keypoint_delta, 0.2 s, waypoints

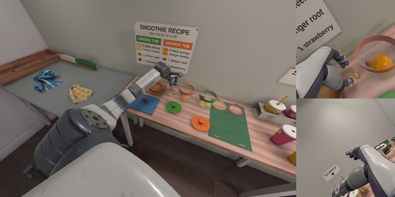R 564 243 -97, 6 2 100, 93 -36 -5, 96, tips 15 -12 123, 21 106 124, 4 106 125, -13 107 122, -28 104 102. L 185 516 643, 20 98 -1, -54 10 -84, 36, tips 14 -21 125, 21 -72 125, 6 -72 126, -10 -40 66, -21 -39 60. Base. Head 48 45. Camera 599, 0 71 71, 100 0 0

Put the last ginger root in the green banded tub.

R500500500 L500520510499496486498503477t500500500i500500500m500501500r500500499l500500500 B500500500
